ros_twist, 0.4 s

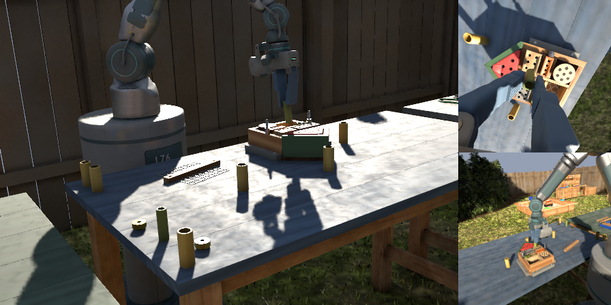R 444 243 913, 13 -4 -99, -97 21 -13, 20. Base. Camera 1367 -916 1191, -68 68 -28, 71 70 -5

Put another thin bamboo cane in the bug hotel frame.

twist: {linear: {x: -0.051, y: 0.104, z: -0.024}, angular: {x: 0.00, y: -0.02, z: 0.00}}
gripper: {position: 0.000}
cmd_vel: {linear: {x: 0.000, y: 0.000}, angular: {z: 0.000}}
